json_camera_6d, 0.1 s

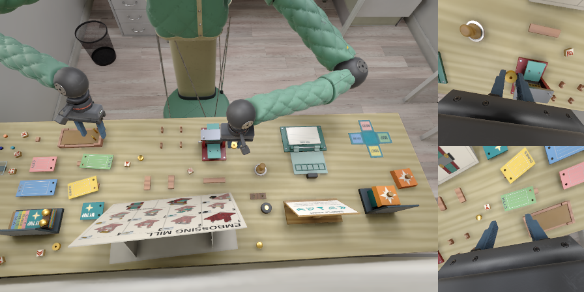R -447 -45 852, -8 68 73, -99 -11 -1, 59. L 57 -5 894, -4 43 90, -100 -2 -4, 24. Base. Camera 1722, 4 -42 -91
{"right": {"position": [-0.447, -0.045, 0.852], "rotation": [-0.073, 0.727, -0.682, -0.994, -0.106, -0.007], "gripper": 0.059}, "left": {"position": [0.057, -0.005, 0.894], "rotation": [0.001, 0.904, -0.428, -0.999, -0.016, -0.036], "gripper": 0.024}, "base": [0.000, 0.000, 0.000]}

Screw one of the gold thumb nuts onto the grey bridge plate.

{"right": {"position": [-0.447, -0.045, 0.852], "rotation": [-0.073, 0.727, -0.682, -0.994, -0.106, -0.007], "gripper": 0.059}, "left": {"position": [0.047, -0.028, 0.890], "rotation": [0.284, 0.871, -0.400, -0.958, 0.243, -0.151], "gripper": 0.013}, "base": [0.000, 0.000, 0.000]}
